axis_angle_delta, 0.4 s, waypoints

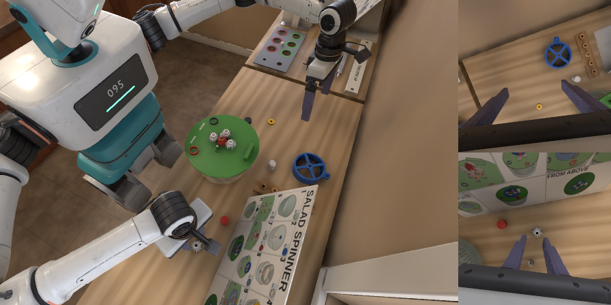R 446 -172 90, 0 0 -100, -24 -97 0, 40. L 578 351 202, 14 -2 -99, -13 -99 0, 128. Base. Camera 594 -219 745, -26 44 -86, 87 49 -1

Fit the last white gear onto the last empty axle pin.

right position: 0.2 -0.7 -4.0; rotation: -0.51 -0.73 -0.44 0.2
left position: 0.0 0.0 0.0
base: 0.0 0.0 0.0
